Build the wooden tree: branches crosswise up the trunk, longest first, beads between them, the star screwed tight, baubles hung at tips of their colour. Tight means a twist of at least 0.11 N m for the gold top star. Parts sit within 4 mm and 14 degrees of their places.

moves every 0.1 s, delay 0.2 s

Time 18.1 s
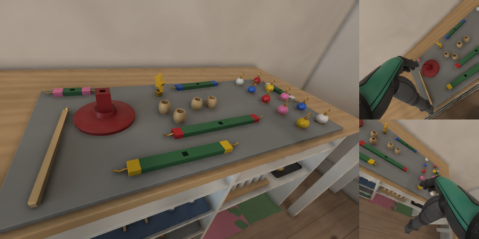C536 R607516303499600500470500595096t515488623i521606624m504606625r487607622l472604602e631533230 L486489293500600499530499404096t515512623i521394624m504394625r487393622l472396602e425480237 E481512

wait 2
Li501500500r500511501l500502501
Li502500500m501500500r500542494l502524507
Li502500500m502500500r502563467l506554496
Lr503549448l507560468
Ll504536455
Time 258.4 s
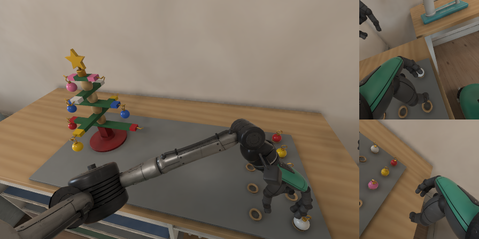C538 R617584314500600500526500597048t515515624i524578626m506578625r490540566l478539559e627543208 L561608294496596471401500513048t515485625i524422626m506422626r490460566l478461559e456581294 E514530

L520508498501504499500e520485500
L507506500500501499500e506495500
L501502501
hold
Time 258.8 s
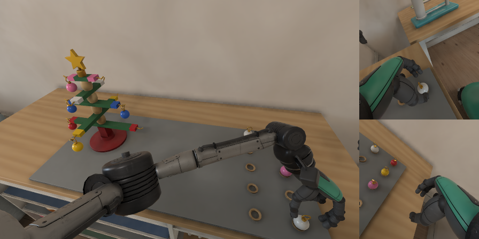C538 R617584314500600500526500597048t515515624i524578626m506578625r490540566l478539559e626543208 L574612292491596472403498526048t515485625i524422626m506422626r490460566l478461559e475572294 E514530

hold
L501505502500499499500
L502510504t500497500i500504500m501504500e501499500
L502517505t500494500i500506500m501506500e501497501
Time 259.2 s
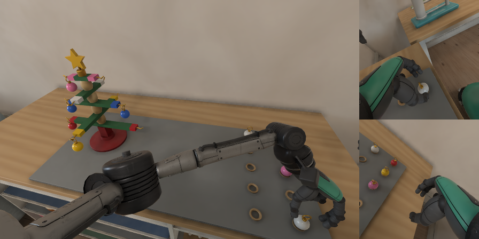C538 R617584314500600500526500597048t515515624i524578626m506578625r490540566l478539559e627543208 L575612292492596472403499526048t515485625i524422626m506422626r490460566l478461559e475571294 E514530

L502522505500499499500i500506500m500506500e501497501
L501520503t500495500i500506500m500506500e501499500
L500514501t500496500i500506500m500506500
L500507499t500495500i500507500m500506500
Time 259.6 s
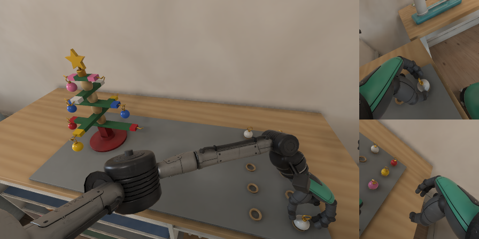C538 R617584314500600500526500597048t515515624i524578626m506578625r490540566l478539559e627543208 L576620294493596472403500525037t515480625i524428626m506428626r490460566l478461559e476571294 E514530

Lt500495500i500507500m500506500
Lt500500499i500502499m500506499
Lt500497499i500504499m500502499
Lt501491498i499505498m500502498r500500499l501499499
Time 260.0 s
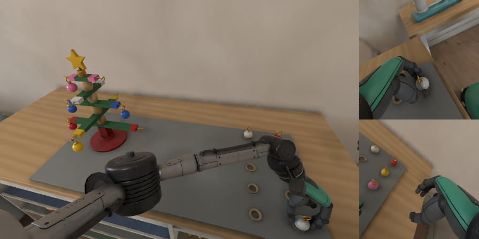C538 R617585314500600500526500597048t515515624i524578626m506578625r490540566l478539559e627543208 L576623294493596472403500524028t515477625i524434626m507435626r490460566l478461559e476572294 E514530

L499500500t501488498i499505499m500502499r500500497l501500497
Lm500503499l501500497
Lr500500497
Lr500500497l501500497
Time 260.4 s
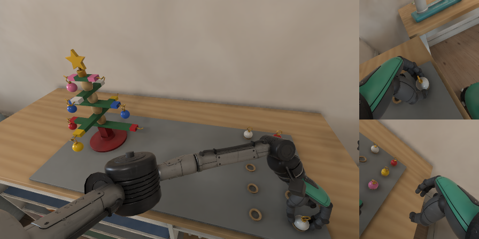C538 R617585314500600500526500597048t515515624i524578626m506578625r490540566l478539559e627543208 L576623294493596472403500524027t515477624i524434626m507435625r490460564l479461558e476572294 E514530

hold
Li499506498r500500497l500500498
hold
L500499500i499506499r500499498l500499498
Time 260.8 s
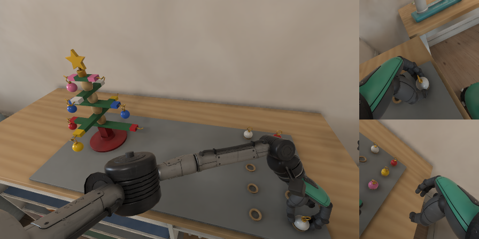C538 R617585314500600500526500597048t515515624i524578626m506578625r490540566l478539559e627543208 L576623294493596472403500524027t515476624i524434626m507435626r490460561l479461554e476572294 E514530

L500493500e499491506
L499485500e497487510
L494477503500496500500r500499499l500499499e488491511
L488473507499491500500
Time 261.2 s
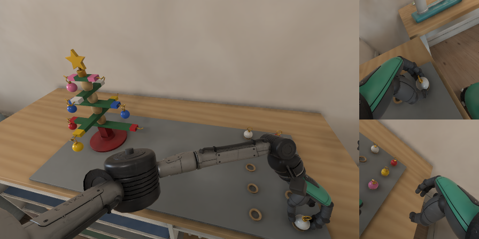C538 R617585314500600500526500597048t515515624i524578626m506578625r490540566l478539559e627543208 L576621294493596472403500524027t515476624i524434626m507435626r490460558l479460552e476570295 E514530

L477474515500483500500
L468480520500476500500r499499499l500499500
L463484522499472500500
L461485523499471500500
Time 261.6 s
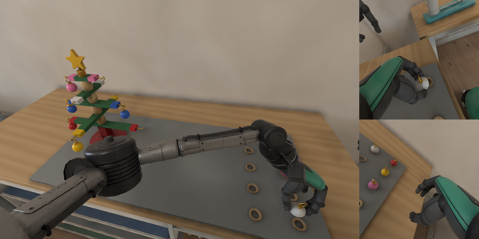C538 R617584314500600500526500597048t515515624i524578626m506578625r490540566l478539559e626543208 L569610299498596472400500506027t515476624i524434626m507435626r490459558l478459552e466567301 E514530

L461486523500471500500
L462486523500471500500
L462486523500471500500e459492499
L461486523499471501500e463491497
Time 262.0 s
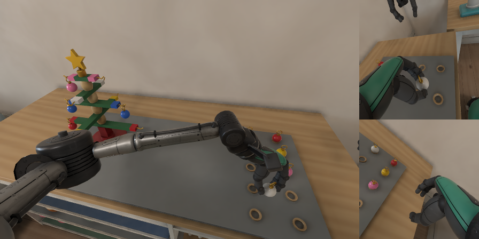C538 R617584314500600500526500597048t515515624i524578626m506578625r490540566l478539559e627543208 L552604309511596474407501463027t515476624i524434626m507435626r489458557l478458552e443566304 E514530

L461486523499470501500
L462485523500470501500
L462486522500471501500
L462487523500471500500
